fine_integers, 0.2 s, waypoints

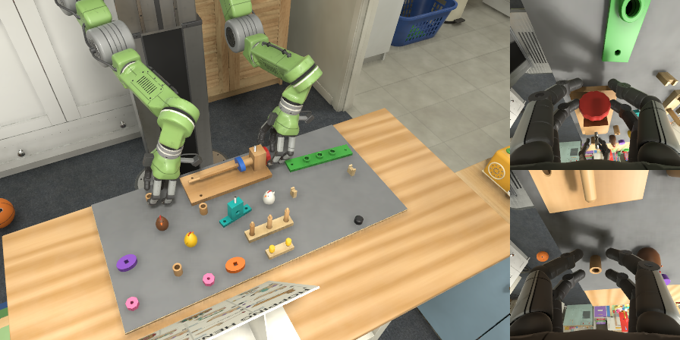R 443 -192 42, -4 -35 -93, 99 -10 0, 32, tips 18 -24 146, 18 24 146, -18 24 146, -18 -24 147. L 451 143 52, 5 -32 -95, 100 -3 7, 36, tips 18 26 147, 18 -26 146, -18 -30 147, -18 30 147. Base. Camera 1131 -249 869, -59 30 -75, 43 90 2
44336,-19163,4154,21343,19229,-3929,3222,1834,-2434,14643,1842,2388,14632,-1842,2400,14642,-1842,-2409,14660,45064,14332,5178,20606,19760,-2703,3619,1842,2611,14663,1842,-2608,14637,-1842,-3034,14694,-1842,3046,14704,0,0,0

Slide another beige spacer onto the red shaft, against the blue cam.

44348,-19216,3214,21308,19197,-3988,3252,1834,-2443,14616,1842,2421,14640,-1842,2421,14664,-1842,-2397,14658,45074,14325,5172,20599,19762,-2683,3630,1842,2628,14667,1842,-2642,14683,-1842,960,12997,-1842,-961,13008,0,4,-1
